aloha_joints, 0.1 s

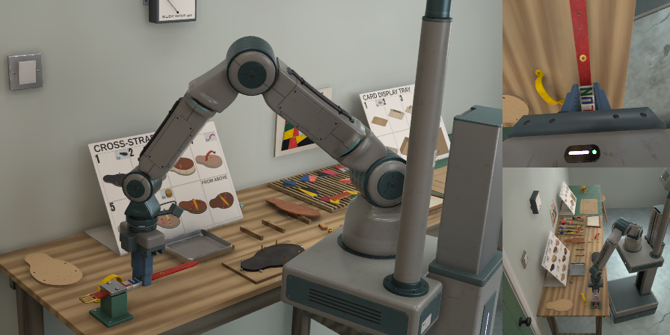R joints -47 46 -15 103 20 34 -55, 478 304 71, 1 1 -100, -97 25 -1, 27. Torso joints 554. Base. Camera -522 1420 837, 51 -80 -32, -83 -55 4
[-0.825, 0.795, -0.262, 1.796, 0.344, 0.585, -0.965, 0.24, 0.554, 0.000, 0.000, 0.000]

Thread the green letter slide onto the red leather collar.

[-0.825, 0.792, -0.263, 1.798, 0.343, 0.586, -0.965, 0.36, 0.554, 0.000, 0.000, 0.000]
